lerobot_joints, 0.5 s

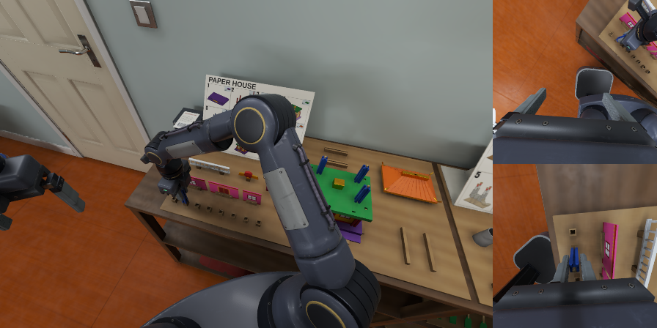R joints -26 60 10 78 -31 58 -4, 485 74 81, 0 0 -100, 84 -55 0, 21. L joints -17 -8 -8 100 -21 91 9, 324 279 362, 0 0 -100, 0 -100 0, 110. Torso joints 478. Base. Camera 45 -20 726, 60 -18 -78, -29 -96 0
{"right_j1.pos": -26.3, "right_j2.pos": 60.3, "right_j3.pos": 10.2, "right_j4.pos": 77.8, "right_j5.pos": -30.8, "right_j6.pos": 57.9, "right_j7.pos": -4.2, "right_grip.pos": 19, "left_j1.pos": -16.8, "left_j2.pos": -8.1, "left_j3.pos": -7.6, "left_j4.pos": 100.1, "left_j5.pos": -20.9, "left_j6.pos": 91.3, "left_j7.pos": 9.5, "left_grip.pos": 100, "t1.pos": 478.0, "forward.pos": 0.0, "left.pos": 0.0, "turn_left.pos": 0.0}

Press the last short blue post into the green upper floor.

{"right_j1.pos": -26.7, "right_j2.pos": 58.3, "right_j3.pos": 10.8, "right_j4.pos": 77.4, "right_j5.pos": -30.0, "right_j6.pos": 60.2, "right_j7.pos": -4.6, "right_grip.pos": 0, "left_j1.pos": -16.8, "left_j2.pos": -8.1, "left_j3.pos": -7.6, "left_j4.pos": 100.1, "left_j5.pos": -20.9, "left_j6.pos": 91.3, "left_j7.pos": 9.5, "left_grip.pos": 100, "t1.pos": 478.0, "forward.pos": 0.0, "left.pos": 0.0, "turn_left.pos": 0.0}
